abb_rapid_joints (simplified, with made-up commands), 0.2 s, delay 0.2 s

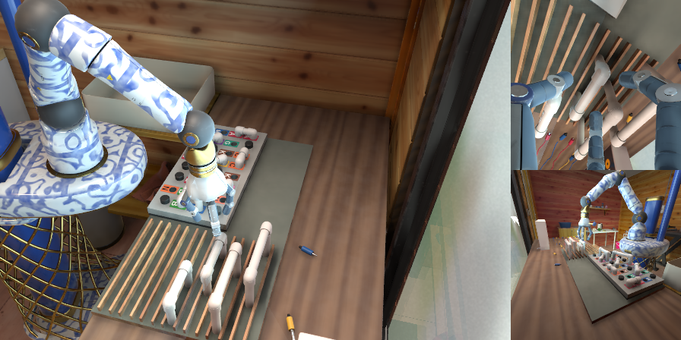R joints 65 30 42 110 -26 45 6, 444 -229 152, 8 -2 -100, 96 -26 8, 61, tips 0 -38 147, 33 19 147, -33 19 147. Torso joints 549. Base. Camera 540 -948 920, 0 76 -65, 100 0 1
MoveAbsJ [65.3,30.0,42.1,110.2,-26.2,45.0,5.7], v10, fine, tool0;
g_MoveTo 60.7;
Set_thumb [0.0,-38.0,146.9];
Set_index [33.2,19.3,146.9];
Set_middle [-33.5,19.2,146.8];
Set_torso [548.9];
Set_base [0.0,0.0,0.0];

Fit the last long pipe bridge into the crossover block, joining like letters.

MoveAbsJ [66.8,37.2,39.8,103.8,-30.5,44.3,2.8], v150, fine, tool0;
Set_index [33.4,19.4,146.9];
Set_middle [-33.5,18.8,146.8];
Set_base [-0.1,-0.1,0.0];
